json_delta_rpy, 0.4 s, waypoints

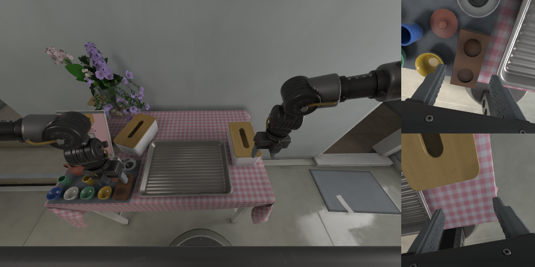R 450 -257 161, 0 0 -100, 4 -100 0, 68. L 364 339 105, -1 0 -100, 0 -100 0, 62. Base. Head 0 50. Camera 127 0 679, 64 0 -77, 0 -100 0

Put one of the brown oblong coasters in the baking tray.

{"right": {"position": {"x": 0.6, "y": 0.0, "z": 0.4}}, "left": {"position": {"x": 0.3, "y": 0.1, "z": -50.9}, "rotation": {"roll": 0.0, "pitch": -0.5, "yaw": -0.5}}, "head": {"pan": 0.1, "tilt": 0.0}}
